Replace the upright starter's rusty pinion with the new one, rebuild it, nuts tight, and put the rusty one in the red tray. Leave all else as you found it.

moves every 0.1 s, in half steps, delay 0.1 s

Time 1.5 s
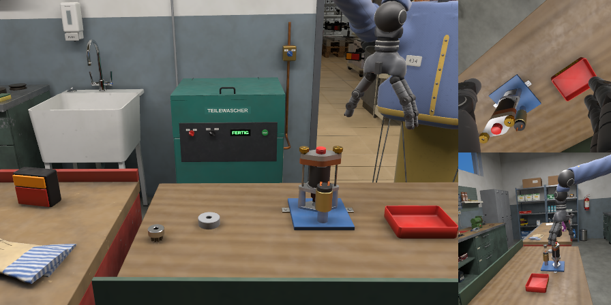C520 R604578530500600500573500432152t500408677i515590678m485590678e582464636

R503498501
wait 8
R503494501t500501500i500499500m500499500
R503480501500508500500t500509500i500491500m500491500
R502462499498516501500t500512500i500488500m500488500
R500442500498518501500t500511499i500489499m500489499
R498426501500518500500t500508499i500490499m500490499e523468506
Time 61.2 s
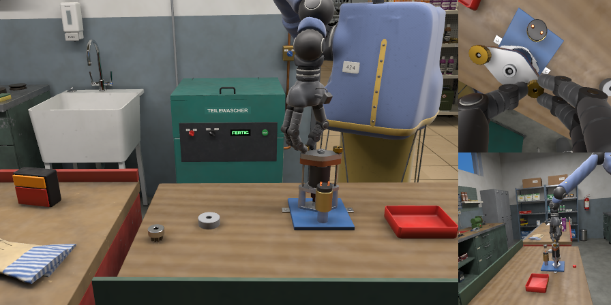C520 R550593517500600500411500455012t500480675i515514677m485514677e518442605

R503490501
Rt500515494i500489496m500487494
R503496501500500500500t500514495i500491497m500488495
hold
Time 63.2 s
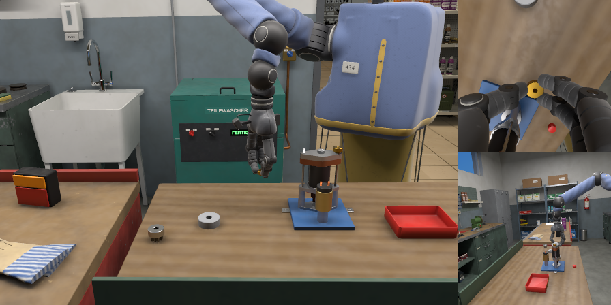C520 R521614520501600501480499598012t500480675i515514677m485514677e482478611

R501584502498594501500e472584480
R501578502500586500500e476578482
R503564501500572500500e484564484
R503546501500544500500
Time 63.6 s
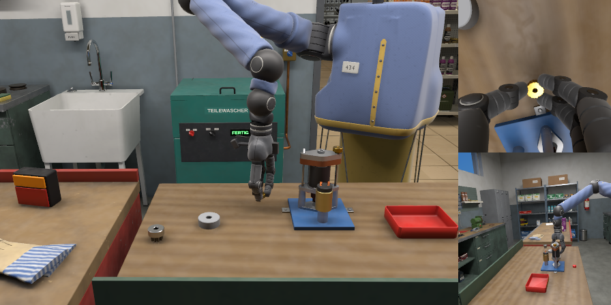C520 R521632520500600501543499590012t500480675i515514677m485514677e476493607

R503532501
R503518501
R503514501t500515494i500489496m500486494
R503506501t500513495i500491497m500488495
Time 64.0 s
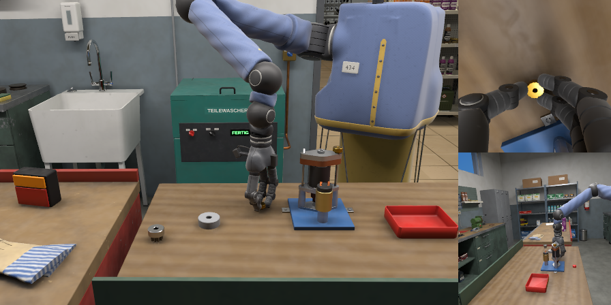C520 R521639520500600501554499584012t500479675i515514677m485514677e475500605

hold
Rt500515494i500489496m500487494
Rt500514495i500490496m500488495
Rt500510496i500493497m500491496
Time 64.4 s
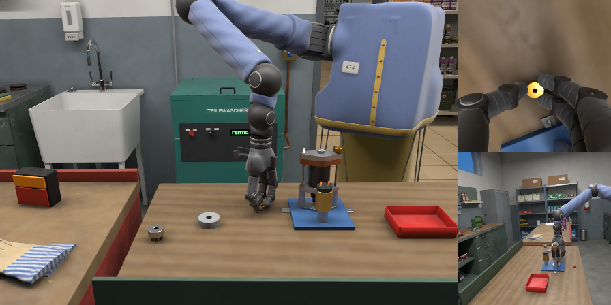C520 R521639520500600500554500584012t500479676i515514677m485514677e475501605

Rt500503499i500497499m500497499
Rt500499500i500501500m500501500
R503496501t500498500i500502500m500502500
Rt500497500i500504500m500503500
Rt500496500i500504500m500504500
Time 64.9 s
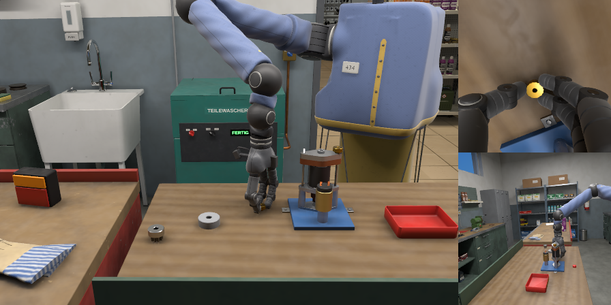C520 R521639520500600500554500584016t500477676i515515678m485516677e475501605

Rt500495500i500510500m500509500
Rt500497500i500508500
R503494501i500507500
R503478501m500503501
